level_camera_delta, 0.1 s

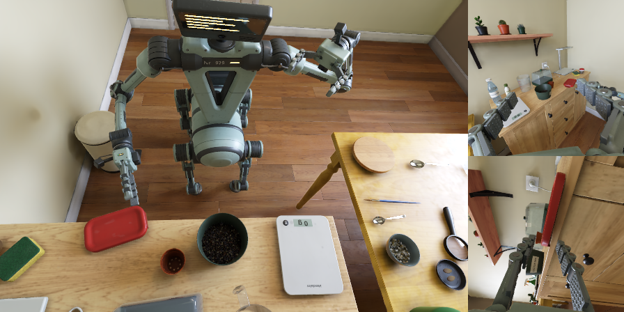R -255 746 299, 35 0 -94, 5 100 2, 46. L 248 448 534, -60 7 -79, -80 -9 60, 116. Camera 762, 8 85 53, 100 -9 0

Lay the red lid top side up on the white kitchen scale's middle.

R504500491 L500500500
